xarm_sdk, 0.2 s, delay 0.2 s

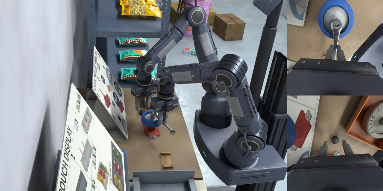R 413 -212 45, 0 0 -100, -94 -35 0, 47. L 366 -11 96, 0 0 -100, -95 -31 0, 13. Camera 742 1247 1025, -19 -83 -52, -98 19 6
right.set_servo_cartesian([413.2, -211.5, 45.1, 179.8, 0.2, -69.4])
right.set_gripper_position(362)
left.set_servo_cartesian([365.7, -11.4, 96.2, -179.9, 0.1, -71.7])
left.set_gripper_position(99)

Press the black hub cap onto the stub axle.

right.set_servo_cartesian([413.3, -211.1, 18.2, 179.8, 0.2, -69.4])
left.set_servo_cartesian([371.8, -17.1, 96.3, -179.9, 0.1, -73.9])
left.set_gripper_position(0)
